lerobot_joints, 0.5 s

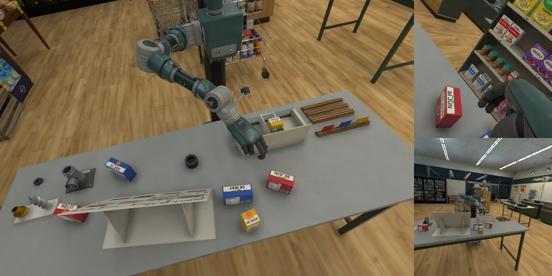R joints 108 31 -115 78 92 -30 26, 716 -47 1009, 16 15 -98, 87 44 21, 56, tips 15 11 124, 24 82 125, 6 83 125, -10 40 66, -22 39 59. Torso joints 656. Base. Camera 1091 -235 1603, -63 5 -78, 22 97 -11
{"j1.pos": 107.6, "j2.pos": 31.2, "j3.pos": -115.4, "j4.pos": 77.9, "j5.pos": 91.8, "j6.pos": -30.3, "j7.pos": 26.1, "grip.pos": 59, "thumb_x.pos": 15.1, "thumb_y.pos": 11.1, "thumb_z.pos": 124.2, "index_x.pos": 23.7, "index_y.pos": 82.5, "index_z.pos": 125.4, "middle_x.pos": 6.0, "middle_y.pos": 82.5, "middle_z.pos": 125.4, "ring_x.pos": -10.1, "ring_y.pos": 39.8, "ring_z.pos": 65.9, "little_x.pos": -21.5, "little_y.pos": 38.8, "little_z.pos": 59.4, "t1.pos": 655.7, "forward.pos": 0.0, "left.pos": 0.0, "turn_left.pos": 0.0}

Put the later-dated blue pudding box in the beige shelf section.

{"j1.pos": 105.0, "j2.pos": 29.4, "j3.pos": -121.1, "j4.pos": 72.2, "j5.pos": 56.4, "j6.pos": -32.7, "j7.pos": 81.2, "grip.pos": 59, "thumb_x.pos": 15.3, "thumb_y.pos": 11.3, "thumb_z.pos": 124.2, "index_x.pos": 23.7, "index_y.pos": 82.6, "index_z.pos": 125.4, "middle_x.pos": 6.0, "middle_y.pos": 82.7, "middle_z.pos": 125.5, "ring_x.pos": -10.1, "ring_y.pos": 39.8, "ring_z.pos": 65.8, "little_x.pos": -21.3, "little_y.pos": 38.7, "little_z.pos": 59.5, "t1.pos": 655.1, "forward.pos": -0.1, "left.pos": 0.2, "turn_left.pos": 0.0}
